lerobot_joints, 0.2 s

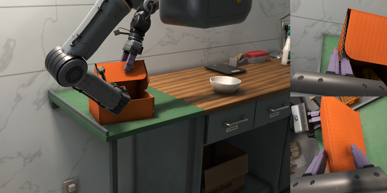R joints 84 35 -108 110 -46 -7 -85, 425 -31 221, 5 43 -90, 92 -38 -13, 63. L joints 24 41 -96 99 59 -14 -141, 451 101 151, 91 -37 -16, -38 -93 1, 7. Torso joints 623. Base. Camera -669 971 587, 66 -68 -32, -72 -70 1
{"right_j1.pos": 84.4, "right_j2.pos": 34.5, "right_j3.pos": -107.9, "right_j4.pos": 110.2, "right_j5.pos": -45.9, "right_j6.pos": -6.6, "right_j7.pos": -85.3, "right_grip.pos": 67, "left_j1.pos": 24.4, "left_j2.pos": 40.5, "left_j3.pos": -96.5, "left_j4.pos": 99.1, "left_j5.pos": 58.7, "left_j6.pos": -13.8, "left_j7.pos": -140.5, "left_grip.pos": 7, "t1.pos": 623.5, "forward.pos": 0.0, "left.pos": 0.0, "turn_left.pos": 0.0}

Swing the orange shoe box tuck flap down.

{"right_j1.pos": 84.2, "right_j2.pos": 34.5, "right_j3.pos": -108.0, "right_j4.pos": 109.5, "right_j5.pos": -45.8, "right_j6.pos": -6.1, "right_j7.pos": -85.8, "right_grip.pos": 67, "left_j1.pos": 24.4, "left_j2.pos": 40.5, "left_j3.pos": -96.5, "left_j4.pos": 99.1, "left_j5.pos": 58.8, "left_j6.pos": -13.9, "left_j7.pos": -140.7, "left_grip.pos": 0, "t1.pos": 623.3, "forward.pos": -0.1, "left.pos": -0.2, "turn_left.pos": 0.0}
